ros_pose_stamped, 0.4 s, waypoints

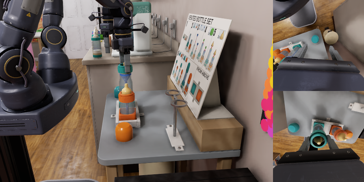R 394 27 190, 1 -1 -100, 31 -95 1, 57. L 325 220 232, 0 0 -100, 34 94 0, 77. Base. Camera 440 -873 432, 0 93 -36, 100 -1 -3
right_pose: {position: {x: 0.3936, y: 0.0268, z: 0.1905}, orientation: {x: 0.988, y: 0.157, z: 0.003, w: 0.004}}
right_gripper: {position: 0.0569}
left_pose: {position: {x: 0.3249, y: 0.2200, z: 0.2317}, orientation: {x: -0.172, y: -0.985, z: 0.001, w: 0.000}}
left_gripper: {position: 0.0773}
base: {forward: 0.0000, left: 0.0000, turn_left: 0.000}

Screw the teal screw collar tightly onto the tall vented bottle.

right_pose: {position: {x: 0.3936, y: 0.0269, z: 0.1817}, orientation: {x: 0.987, y: 0.158, z: 0.003, w: 0.004}}
right_gripper: {position: 0.0473}
left_pose: {position: {x: 0.3249, y: 0.2202, z: 0.2317}, orientation: {x: -0.172, y: -0.985, z: 0.001, w: 0.000}}
